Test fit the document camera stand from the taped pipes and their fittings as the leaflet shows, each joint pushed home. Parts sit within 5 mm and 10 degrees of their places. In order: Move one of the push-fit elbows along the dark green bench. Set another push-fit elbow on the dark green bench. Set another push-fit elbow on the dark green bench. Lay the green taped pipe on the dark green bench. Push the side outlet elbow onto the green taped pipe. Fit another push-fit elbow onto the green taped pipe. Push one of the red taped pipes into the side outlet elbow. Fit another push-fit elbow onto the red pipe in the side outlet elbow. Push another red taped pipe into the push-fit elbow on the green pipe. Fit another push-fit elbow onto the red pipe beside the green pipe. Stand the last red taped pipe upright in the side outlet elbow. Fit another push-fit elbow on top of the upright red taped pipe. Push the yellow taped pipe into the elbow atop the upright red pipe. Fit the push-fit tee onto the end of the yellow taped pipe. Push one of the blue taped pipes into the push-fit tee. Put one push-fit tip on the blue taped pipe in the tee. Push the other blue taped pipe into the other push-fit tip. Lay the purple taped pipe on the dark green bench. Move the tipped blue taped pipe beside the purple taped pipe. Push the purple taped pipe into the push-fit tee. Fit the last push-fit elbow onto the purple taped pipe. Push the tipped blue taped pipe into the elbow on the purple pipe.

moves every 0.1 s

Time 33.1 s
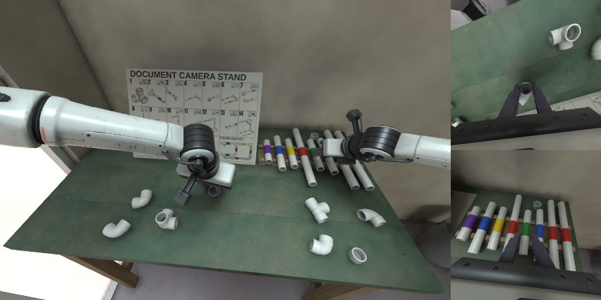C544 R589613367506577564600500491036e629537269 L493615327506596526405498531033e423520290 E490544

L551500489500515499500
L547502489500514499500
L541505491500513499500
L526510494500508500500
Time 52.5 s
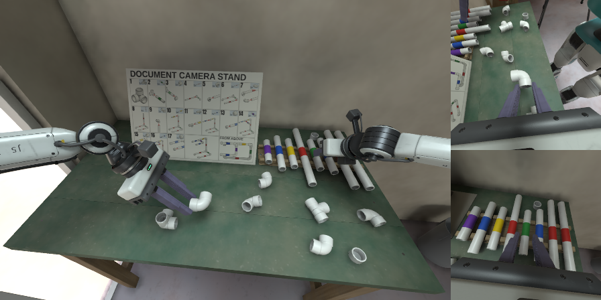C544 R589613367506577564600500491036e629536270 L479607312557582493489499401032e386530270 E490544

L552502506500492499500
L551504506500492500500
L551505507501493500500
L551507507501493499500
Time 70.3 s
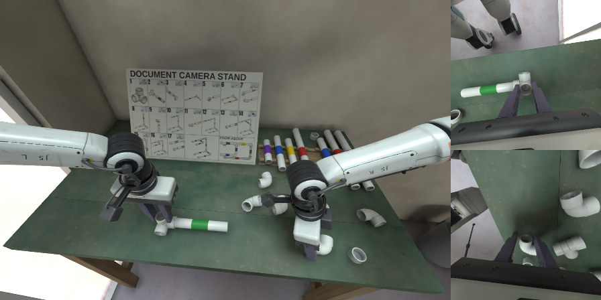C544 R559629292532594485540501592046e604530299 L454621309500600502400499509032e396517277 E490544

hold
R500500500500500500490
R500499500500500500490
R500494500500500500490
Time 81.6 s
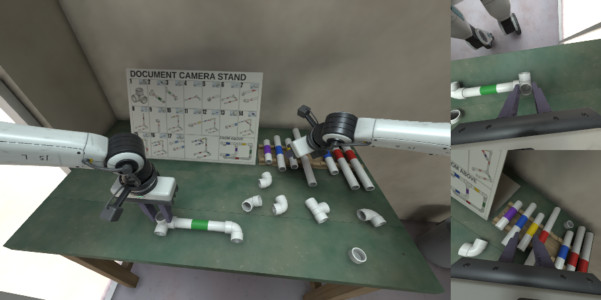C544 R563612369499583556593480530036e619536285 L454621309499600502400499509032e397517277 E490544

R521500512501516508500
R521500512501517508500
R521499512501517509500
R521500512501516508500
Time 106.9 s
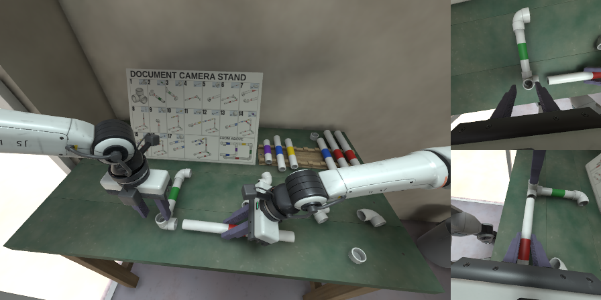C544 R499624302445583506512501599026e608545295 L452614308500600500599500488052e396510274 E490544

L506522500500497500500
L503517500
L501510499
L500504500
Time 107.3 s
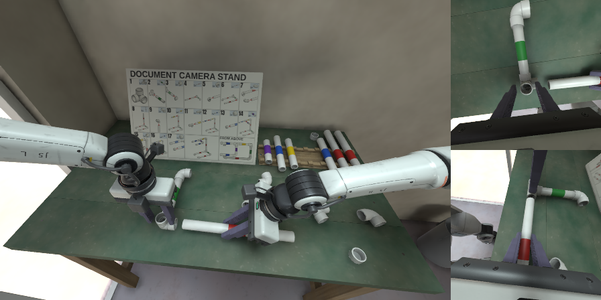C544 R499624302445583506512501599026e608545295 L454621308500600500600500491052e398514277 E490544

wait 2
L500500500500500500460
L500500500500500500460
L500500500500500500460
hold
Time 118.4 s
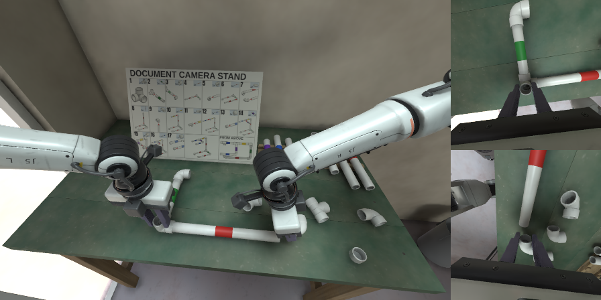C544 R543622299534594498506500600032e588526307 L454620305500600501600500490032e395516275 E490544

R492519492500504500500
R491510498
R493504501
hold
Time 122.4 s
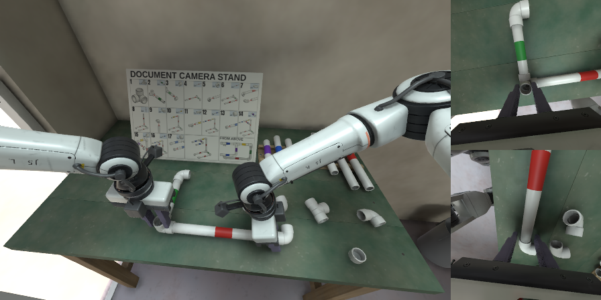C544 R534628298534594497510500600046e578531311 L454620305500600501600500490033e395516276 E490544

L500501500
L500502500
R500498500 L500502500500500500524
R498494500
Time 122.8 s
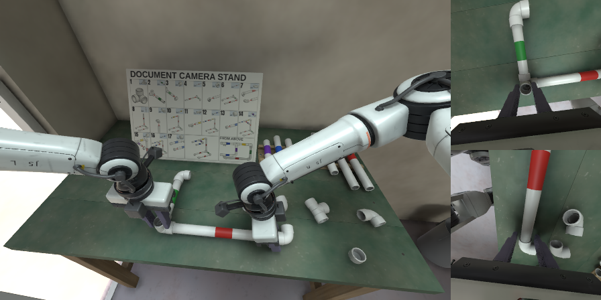C544 R534628298534594497510500600046e578531311 L454621305500600501600500490032e395516276 E490544

R495486500 L500500500
R492477501
R494475504501502501500
R501479508502505502500
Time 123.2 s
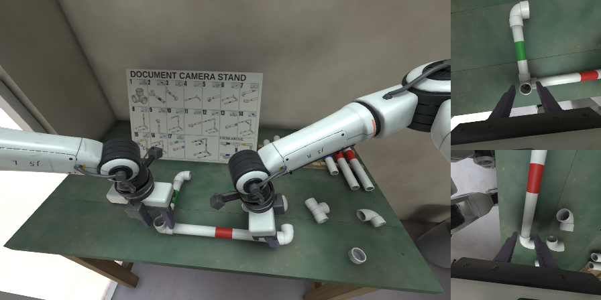C544 R532619299533594497511499599046e578527311 L454621305500600501600500490057e395516276 E490544

R511486515504508504490
R520493521507511506500
R526498524508514506500 L500497500
R527500525508514506500e541496480 L500491500
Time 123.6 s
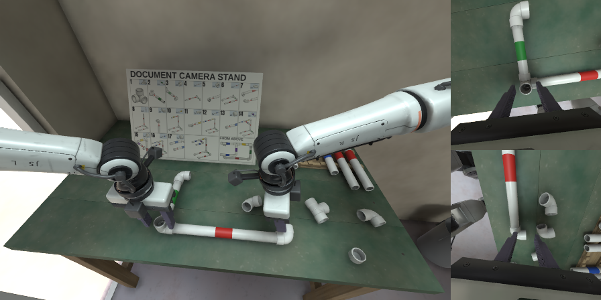C544 R540615307525597501528492596046e593524305 L454621305500600501600500490057e395516276 E490544

R527500526508514506500e539498478 L500483500500501500500
R527499526508514506500e538501476 L500475501500502500500
R528500526508514506500e535503475 L500477504500506501530
R528500526509514506500e532504474 L501487508499511501500
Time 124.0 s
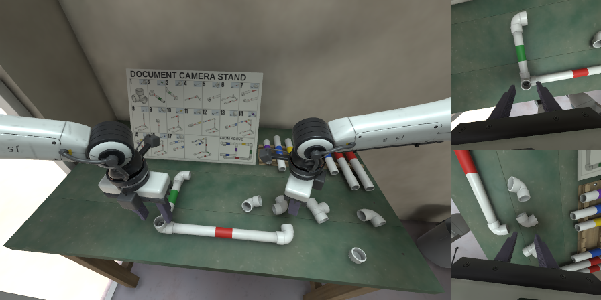C544 R552615319517598508549485586038e609524294 L454612306500600502599500486057e394512273 E490544

R528499526509514507500 L500496511499515500500
R528499526508514507500 L500500512500518500500
R528499526508514506500 L500501512500519500500
R528499527508514506500 L500502513500519500500
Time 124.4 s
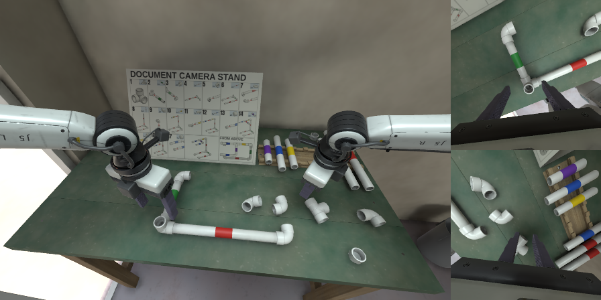C544 R563615329510598516566481573036e621527282 L454611310500600501593500464087e395513275 E490544

R528499527508515506500 L499503513500519500500
R529499527509515506500 L499503512500519500500
R529499526509514507500 L499502512500518500500
R529499526509514507500 L498502511500518500500
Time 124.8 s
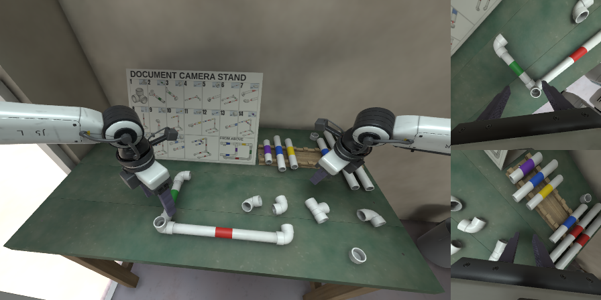C544 R578614342504596528584481551036e627530273 L454612317500600500577500436087e396516277 E490544

R529499526508514506500 L498503511500519500500e504502503
R528498527508514506500 L498504511501519500500
R528498527509514506500e503500491 L497503510501519500500
R529498526509514506500 L497503510500519500500
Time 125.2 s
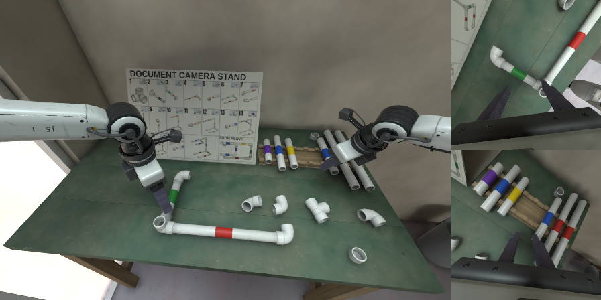C544 R590614354502592540594485529036e630531267 L452613321500600500555500416087e397517278 E490544

R530498526509514507500 L497504510500518500500
R530499526508514507500 L497505509500518500500
R530498526508514506500 L496504509500519500500
R529497527509514506500 L495505508500519500500
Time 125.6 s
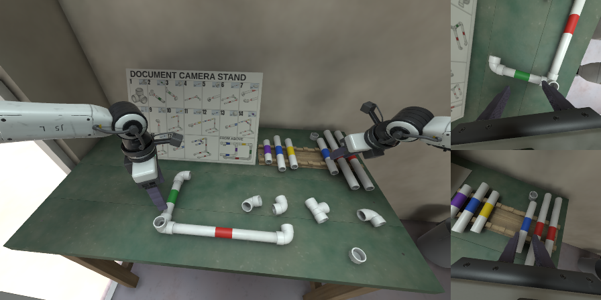C544 R604613366503586550600493507036e631533266 L451615326501600500528500404087e398520279 E490544

R526498523508513506500 L495505507500519501500
R520499517505510504500 L495505507500518501500
R512499510503506502500 L495508507500517500500
R504499504 L496511506500514500500
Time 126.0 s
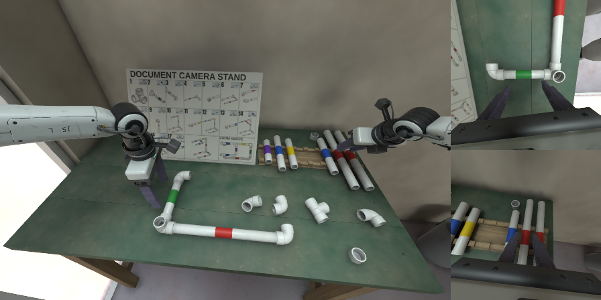C544 R613612373505582557600500491036e630533267 L449618329500600499501499400087e399523280 E490544

L497515504500510500500
R500500500 L499521502500506500500
L499522501501503500500
L500519500
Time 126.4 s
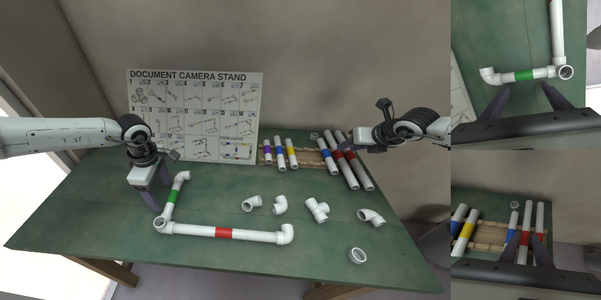C544 R613612373505582557600500491036e630533267 L448626330500600500490500401087e400528281 E490544

L500512500
hold
hold
L500500500
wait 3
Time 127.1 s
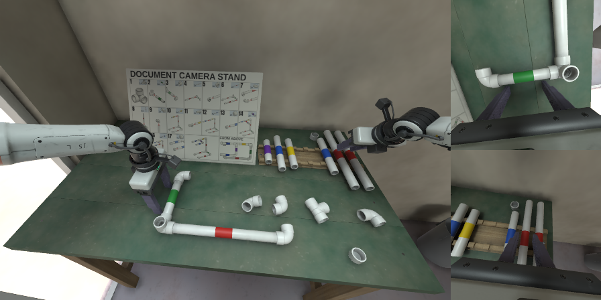C544 R613612374505582557600500491036e630533267 L448629330500600500490500401087e400530281 E490544

hold
R500510507
R501520515
R501527518
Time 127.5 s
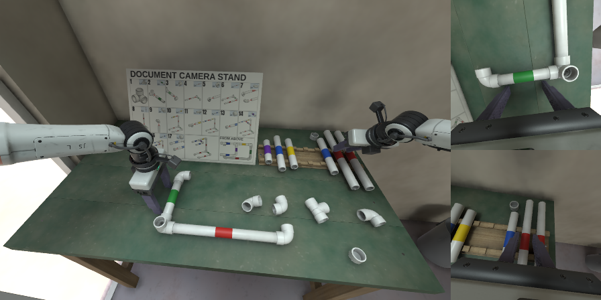C544 R613618378505582557600500491036e628534271 L448629330500600500490500401087e400530281 E490544

R501527518e486504525
R501519513e489502518
R501510508
R501504503
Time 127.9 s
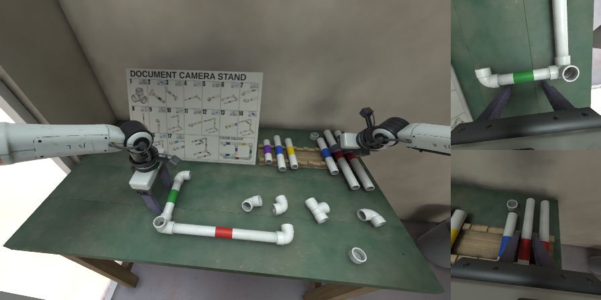C544 R614625383505582557600500491036e624535279 L448629330500600500490500401087e400530282 E490544

hold
R500501500500500500464
hold
hold
hold
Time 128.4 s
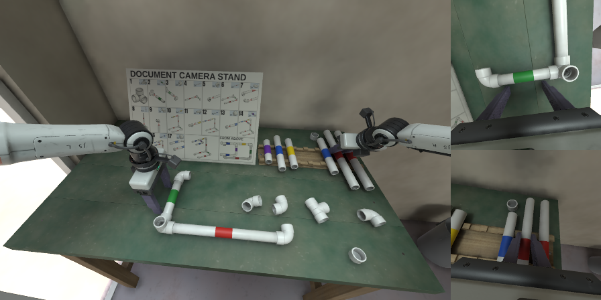C544 R614625383505582557600500491026e624535279 L448629330500600500490500401087e400530282 E490544

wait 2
R500498501
R500493501
R500484500
R500475498500499500500
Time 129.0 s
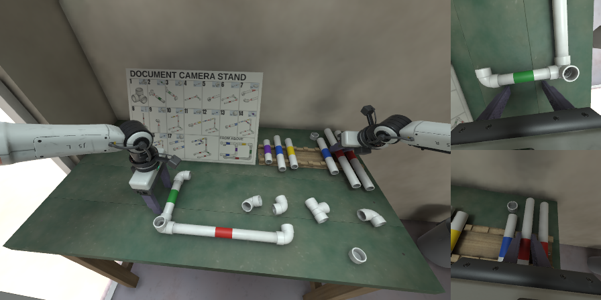C544 R614622383505582557600500491026e624534278 L448629330500600500490500401087e400530281 E490544

R498473494501496500500
R494479487500493500500
R491486479500489501500
R488492473500485501500
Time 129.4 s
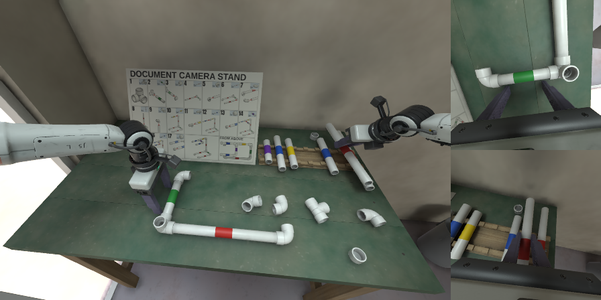C544 R611613377499582558600500501026e629533269 L448629330500600500490500401087e400530281 E490544

R488497469500482500500
R487497468500482500500
R487496467500482500500
R487496467499482500500
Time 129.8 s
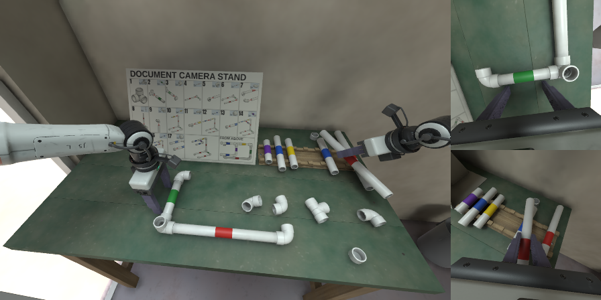C544 R606611363484582556596500528026e634535255 L448629330500600500490500401087e400530281 E490544

R487495467499482501500
R487493467500482501500
R487492467500482500500
R487491467500482500500
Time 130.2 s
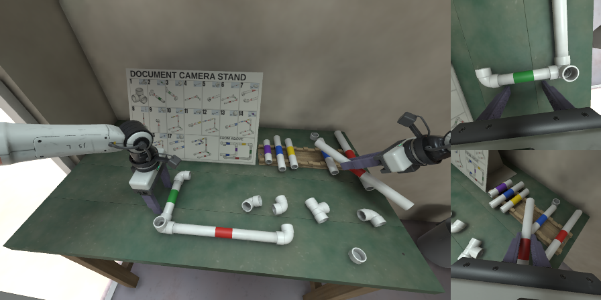C544 R600608348469582549585500553026e636536243 L448629330500600500490500401087e400530281 E490544

R488491466500481500500e501507476
R488491466499481500500e500510480
R488494466499482500500
R488499466500482500500
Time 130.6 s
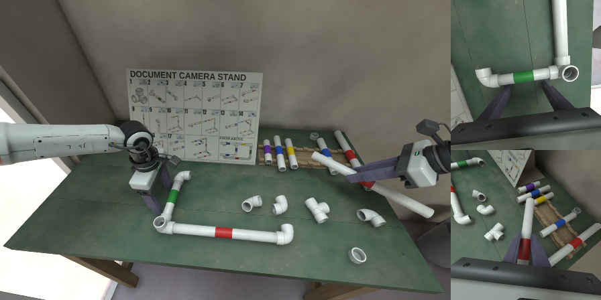C544 R595605333457582538567500575026e637540234 L448629330500600500490500401087e400530281 E490544

R488505465500482500500
R489510465499482500500
R489516466499482500500
R489520466500482500500
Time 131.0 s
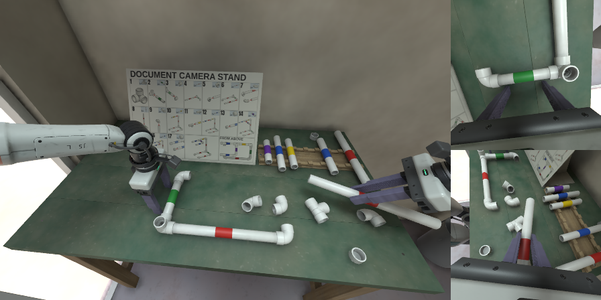C544 R589609318448582525543500590026e636541227 L448629330500600500490500401087e400530281 E490544

R489522465500482500500e499503491
R489524464499482500500e499504494
R489524469500484500500
R489524475500487500500
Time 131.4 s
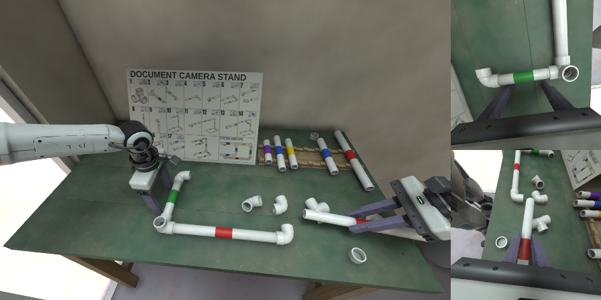C544 R584619303443582511518500598026e636542225 L448629330500600500490500401087e400530281 E490544

R490523483500491500500
R491519492e502493511
R494512498500499500500 Le502496501
R497505500
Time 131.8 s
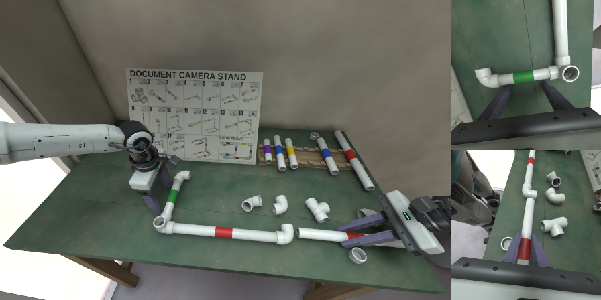C544 R580627298442581506510500600026e636539228 L448629330500600500490500401087e400529282 E490544

hold
hold
hold
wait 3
R497499501 L502500500
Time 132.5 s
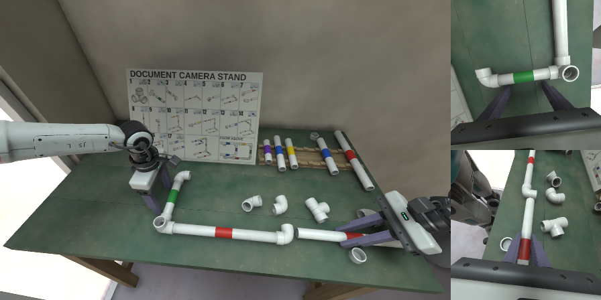C544 R580628298442581506510500600026e636539229 L448629330500600500490500401087e400529282 E490544

R494499501499500499500 L504500499500499500500
R492499501 L505500499
R492499501 L505500500
R492499501e501495505 L505500500
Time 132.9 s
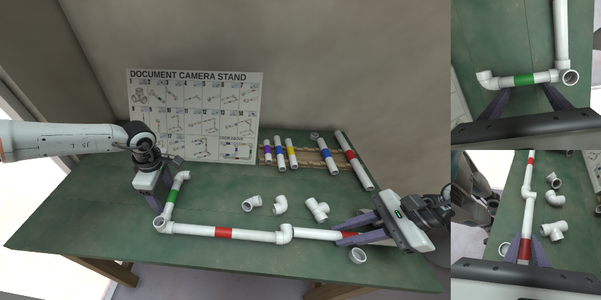C544 R577627299443582505510500600026e637539231 L450629330499600500490500400087e402529282 E490544

R491499500e501493506 L506500499
R489500500e500498506 L507500499
R488500501e500500507 L509500499
R488500501 L510500499
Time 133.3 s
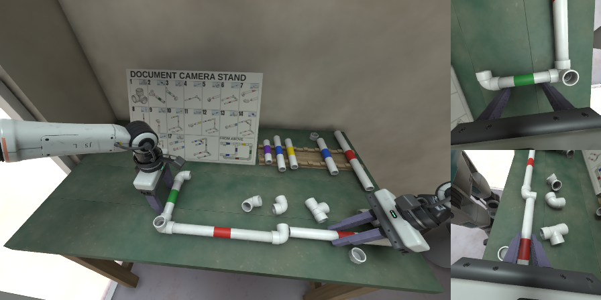C544 R574628299443582505510500600026e637538233 L450629330498600500490500401086e402529283 E490544

R486500501 L512500498499499498500
R485500501 L514500498
R484500502 L516500497
R482499502 L518501497
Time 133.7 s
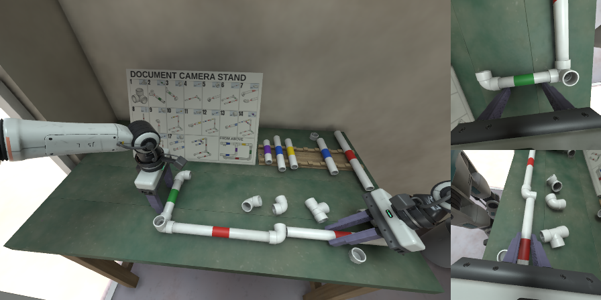C544 R572628299444583505510501600026e637537234 L450629331496600500489500401086e403529283 E490544

R480499502 L519501496
R481499502 L520501496
R481499502 L522500495
R481499502501500503500
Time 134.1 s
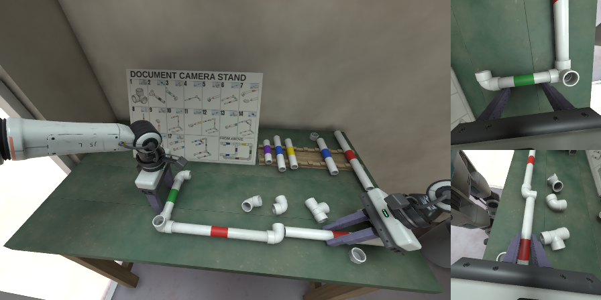C544 R571628299446584505510501600027e637537236 L449629331495600500488500401086e404529284 E490544

hold
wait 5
R485498502 L520500496
R489498502 L517500496
R495498501 L511500497
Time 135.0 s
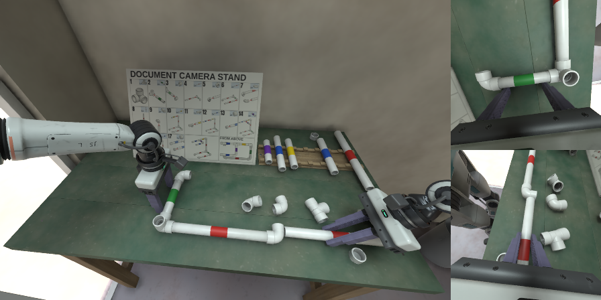C544 R571628299446584505510501600026e637537236 L449629331495600500488500401086e404529284 E490544

R501497500 L504500499
R506489499 L498500500
R510481500 L494497501
R500477507 L494488501
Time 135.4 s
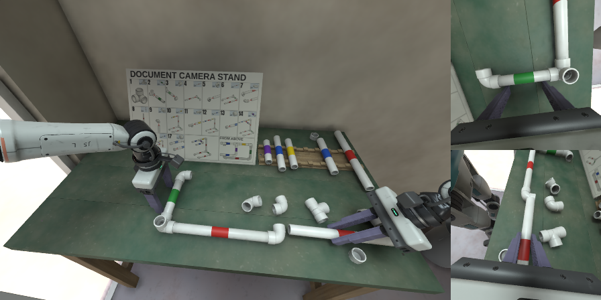C544 R574624299443582506510500599026e637537231 L449629331499600500490500401087e402529282 E490544

R484475516 L498479501
R471479523 L501474501500496500500
R464484527500500499500 L501473502500492500460
R461488528 L502483504500488500500
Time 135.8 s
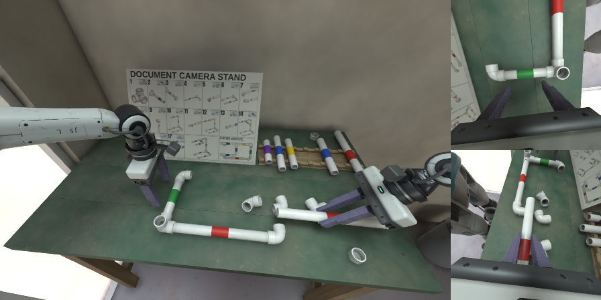C544 R563614308444583505510500600026e637536243 L449618331500600500496500400087e400524281 E490544

R460490529 L503495506500484500500
R460494530500501500500 L504501506500482500500
R460496530 L504502506500481500500
R460499529e480493548 L504502506500482500500e504502502
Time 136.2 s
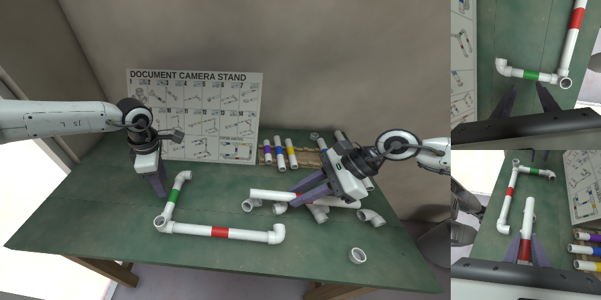C544 R545611321444583505510501599026e631534265 L450617334500600500523500403046e402524282 E490544

R460502529501500499500 L504501506500482500500e506500503
R460505529 L503501506500482500500e507497503
R461508528 L503501507500482500500
R462510529501501500500 L504501506500482500500
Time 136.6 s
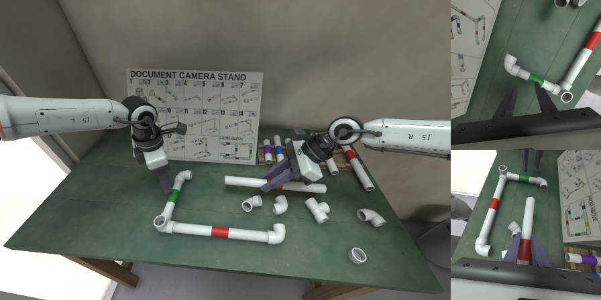C544 R527614334445584505510501599026e619532286 L452617337500600499549500413047e406523284 E490544

R462513529 L504501506500482500500
R463515527 L504501506501482500500
R465516525501501499500 L503501506501481500500
R474516518 L503501506500482500500
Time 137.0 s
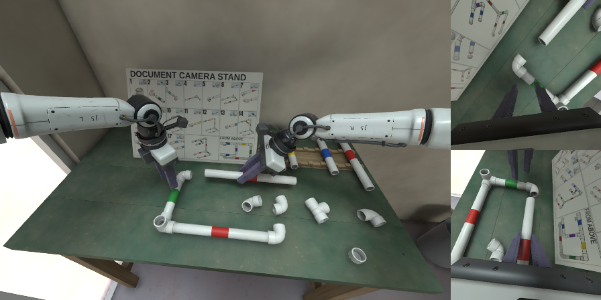C544 R510620346446584506511500599026e602536300 L453618339500600500572500431047e408524285 E490544

R483515510e480507512 L504501506500482500500
R493509504e491502505 L504501506500482500500
L504500506500482500500
R501500500500500500500 L504500506500482500500
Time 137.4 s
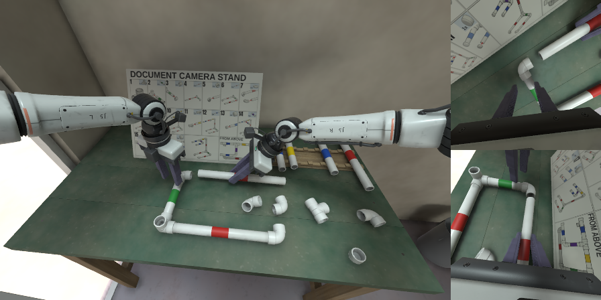C544 R505624349446584507511500599026e597538303 L455619342500600500589500454047e412525287 E490544

L503501506500482500500
L503501506501482500500
L504501506501482500500
L503500505500486500500
